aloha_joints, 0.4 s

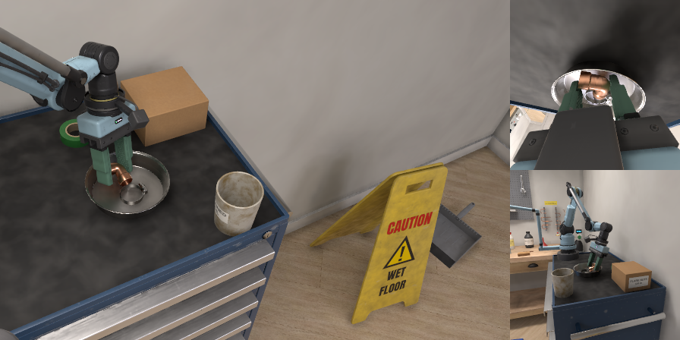R joints -26 27 139 -16 100 -92, 331 98 1000, -3 -32 -95, 89 42 -17, 44. Camera 75 -550 1784, 46 51 -73, 83 -53 16
[-0.461, 0.474, 2.432, -0.283, 1.745, -1.601, 0.47]

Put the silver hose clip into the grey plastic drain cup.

[-0.460, 0.452, 2.405, -0.283, 1.745, -1.601, 0.63]
